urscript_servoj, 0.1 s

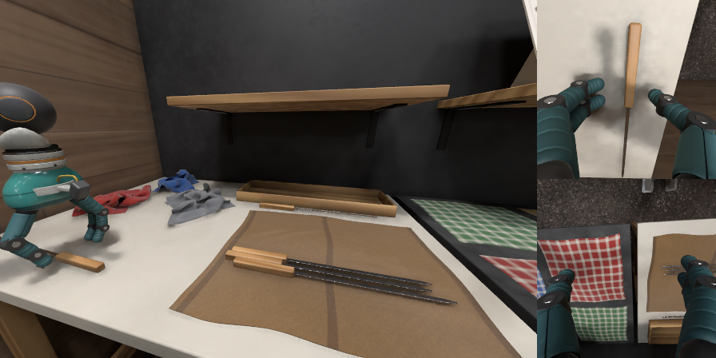R joints 87 93 -63 127 105 -89 -34, 354 -301 204, 0 0 -100, 1 100 0, 126, tips 0 -75 146, 12 74 147, -12 74 147. L joints 35 87 -35 106 84 -77 26, 390 445 34, 1 1 -100, -100 4 -1, 53, tips 0 36 145, 12 -35 147, -12 -35 146. Torso joints 471. Base. Head 13 17. Camera 199 21 249, 93 22 -29, 23 -97 0
servoj([1.5154, 1.6280, -1.1046, 2.2191, 1.8309, -1.5495, -0.5985]) # right
rq_move(0) # right
set_thumb([0.000, -0.075, 0.146]) # right
set_index([0.012, 0.074, 0.147]) # right
set_middle([-0.012, 0.074, 0.147]) # right
servoj([0.6098, 1.5268, -0.6191, 1.8506, 1.4735, -1.3521, 0.4494]) # left
rq_move(147) # left
set_thumb([0.000, 0.036, 0.145]) # left
set_index([0.012, -0.035, 0.147]) # left
set_middle([-0.012, -0.035, 0.146]) # left
set_torso([0.471])
set_base([0.000, 0.000, 0.0000])
set_head([0.2307, 0.2923])

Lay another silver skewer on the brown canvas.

servoj([0.6099, 1.5267, -0.6193, 1.8512, 1.4725, -1.3521, 0.4506]) # left
rq_move(157) # left
set_thumb([0.000, 0.032, 0.145]) # left
set_index([0.012, -0.031, 0.147]) # left
set_middle([-0.012, -0.031, 0.146]) # left
